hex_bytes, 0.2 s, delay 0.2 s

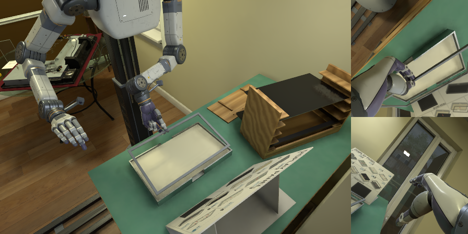R -328 536 473, 56 57 -60, 39 -82 -42, 96, tips 15 -12 123, 21 106 124, 4 106 125, -13 107 122, -28 104 102. L -75 663 646, 58 25 -77, 13 -97 -22, 0, tips 15 -39 124, 23 -52 125, 6 -52 125, -10 -43 56, -22 -42 51. Base. Camera 763, -3 68 74, 100 5 0

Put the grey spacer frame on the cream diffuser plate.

800800800800800800000800800800800800800800800800800800800800800800800800800800800800FFF800800800800800800800800800800800800800800800800800800
